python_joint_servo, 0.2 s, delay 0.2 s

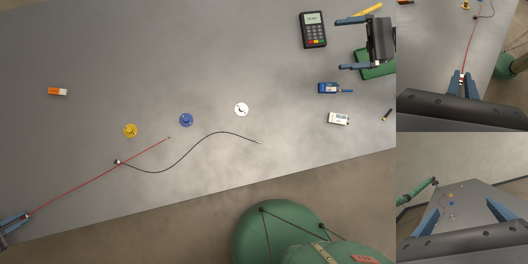R joints 73 43 -56 109 -53 42 -41, 741 -2 1105, 4 99 -14, 100 -3 4, 110. L joints -45 65 75 74 -62 111 -83, 345 968 890, 39 -65 -65, -86 -52 0, 13. Torso joints 482. Camera 425 409 1951, 13 -1 -99, -9 -100 0
right.servo_j([1.275, 0.755, -0.975, 1.900, -0.918, 0.728, -0.714])
right.gripper.move(0.110)
left.servo_j([-0.794, 1.128, 1.306, 1.283, -1.090, 1.940, -1.451])
left.gripper.move(0.013)
torso.move(0.482)

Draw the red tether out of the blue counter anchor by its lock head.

right.servo_j([1.274, 0.756, -0.974, 1.901, -0.917, 0.728, -0.714])
left.servo_j([-0.771, 1.193, 1.214, 1.168, -1.081, 1.911, -1.531])
left.gripper.move(0.000)
